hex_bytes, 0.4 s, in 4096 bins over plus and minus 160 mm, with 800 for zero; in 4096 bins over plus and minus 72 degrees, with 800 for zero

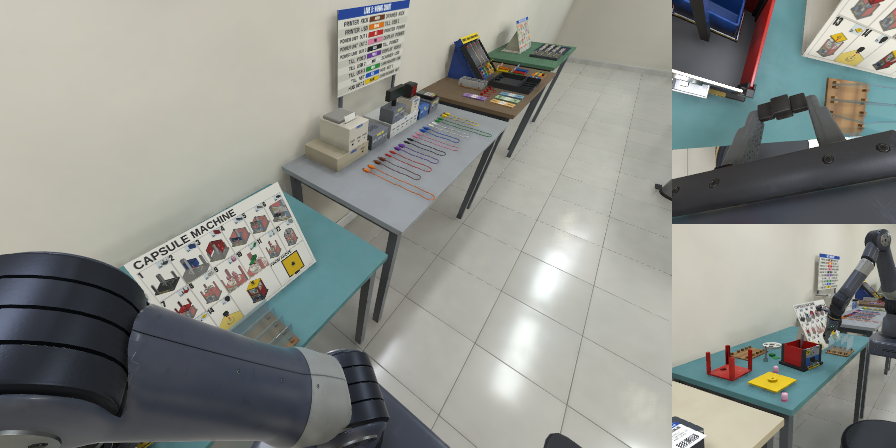R -374 634 131, -5 85 52, 28 -49 82, 49. Base. Camera 1560, 0 70 72, 100 0 0

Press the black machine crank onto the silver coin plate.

8BD5807808029BBA80A35800800800
